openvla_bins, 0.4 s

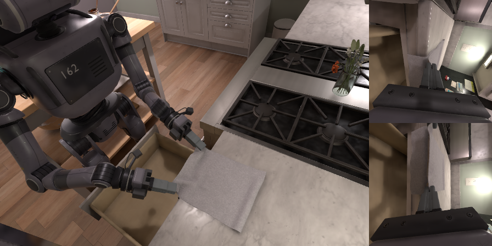R -38 203 636, 97 23 12, 24 -61 -75, 2. L 58 83 720, 71 66 -24, 14 -47 -87, 2. Camera 1537, -13 -66 -74

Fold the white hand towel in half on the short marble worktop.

153 107 74 126 141 117 0 152 109 72 116 141 123 1
